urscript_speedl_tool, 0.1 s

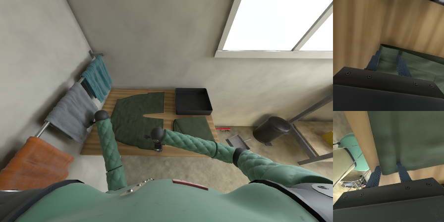R -53 810 295, 0 100 0, 1 0 100, 45. L -477 808 428, -22 98 0, 1 0 100, 44. Base. Head 0 52. Camera 1606, 0 79 62, 100 0 0

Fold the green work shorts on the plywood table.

speedl(in_tool([0.000, 0.000, 0.000, 0.00, 0.00, 0.00]), a=5) # right
rq_move(152) # right
speedl(in_tool([0.000, 0.000, 0.000, 0.00, 0.00, 0.00]), a=5) # left
rq_move(153) # left
set_base([0.000, 0.000, 0.00])
set_head([0.00, 0.00])
